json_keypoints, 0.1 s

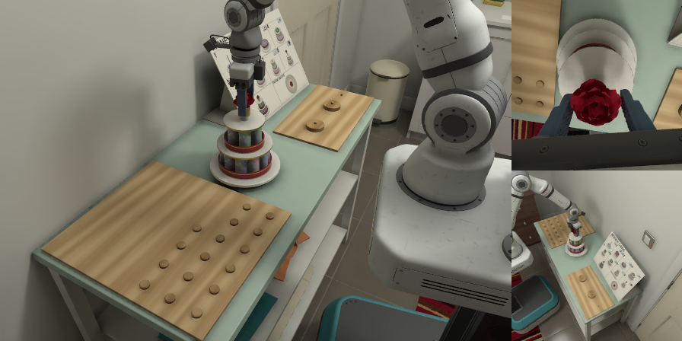R 540 -144 957, 0 1 -100, 8 -100 -1, 57. Base. Camera 238 690 1447, 25 -75 -62, -95 -32 0
{"arm": {"points": [540.5, -145.0, 1077.2, 537.1, -106.3, 957.4, 543.3, -182.6, 957.0]}, "base": [0.0, 0.0, 0.000]}

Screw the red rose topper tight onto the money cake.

{"arm": {"points": [540.7, -144.8, 1077.1, 537.8, -113.1, 957.3, 542.9, -175.4, 957.0]}}
